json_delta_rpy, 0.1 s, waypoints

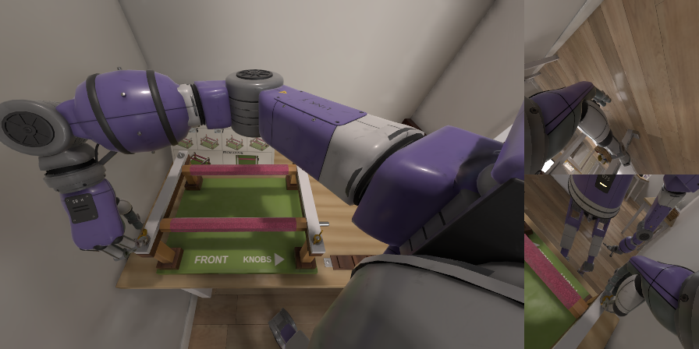R 410 55 976, 16 -7 -98, -90 40 -18, 17, tips 15 31 124, 24 63 125, 6 63 125, -10 40 66. L -196 246 483, -65 -65 -40, 31 -70 64, 96, tips 15 12 123, 21 -106 124, 4 -106 125, -13 -107 122. Base. Head -40 50. Camera 140 -50 1324, 49 -42 -76, -64 -76 0

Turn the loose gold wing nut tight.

{"right": {"position": {"x": 2.5, "y": -0.6, "z": -3.2}, "rotation": {"roll": -0.4, "pitch": -0.3, "yaw": 29.6}, "grip": 0.18, "thumb": {"thumb_x": 0.6, "thumb_y": 0.9, "thumb_z": 0.0}, "index": {"index_x": 0.0, "index_y": -0.2, "index_z": 0.0}, "middle": {"middle_x": 0.0, "middle_y": 0.1, "middle_z": 0.0}, "ring": {"ring_x": 0.0, "ring_y": 0.1, "ring_z": -0.2}}, "left": {"position": {"x": -0.4, "y": 0.1, "z": 0.8}, "rotation": {"roll": 0.0, "pitch": -0.1, "yaw": -0.1}}, "base": {"forward": 0.1, "left": 0.0, "turn_left": 0.0}, "head": {"pan": 0.9, "tilt": -0.1}}
